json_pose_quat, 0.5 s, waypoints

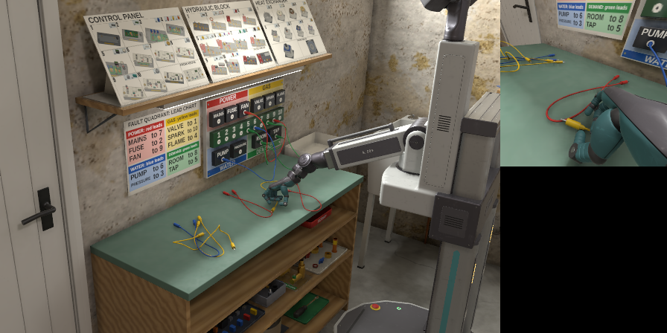R 575 168 17, -14 48 -86, 97 23 -3, 14, tips 17 24 104, 18 71 105, 6 36 87, -9 32 78, -18 32 70. Base. Camera -425 2015 1027, 48 -79 -37, -85 -53 2
{"arm": {"position": [0.575, 0.168, 0.017], "rotation": [0.212, -0.603, -0.754, -0.151], "gripper": 0.014, "thumb": [0.017, 0.024, 0.104], "index": [0.018, 0.071, 0.105], "middle": [0.006, 0.036, 0.087], "ring": [-0.009, 0.032, 0.078], "little": [-0.018, 0.032, 0.070]}, "base": [0.000, 0.000, 0.000]}

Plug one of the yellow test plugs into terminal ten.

{"arm": {"position": [0.572, 0.185, -0.007], "gripper": 0.005, "thumb": [0.018, 0.029, 0.104], "index": [0.019, 0.062, 0.105], "middle": [0.006, 0.036, 0.086], "ring": [-0.009, 0.031, 0.077]}}
